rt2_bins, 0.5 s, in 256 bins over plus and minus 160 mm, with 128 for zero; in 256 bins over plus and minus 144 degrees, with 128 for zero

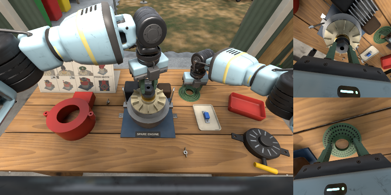R 638 -237 15, -1 -1 -100, -1 -100 1, 68. L 492 -5 203, -1 -1 -100, 42 -91 0, 34. Base. Head 0 52. Camera 181 0 543, 62 0 -79, 0 -100 0

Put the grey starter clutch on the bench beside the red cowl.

0 126 131 152 128 128 128 90 124 131 147 128 128 128 203 128 128 128 128 128
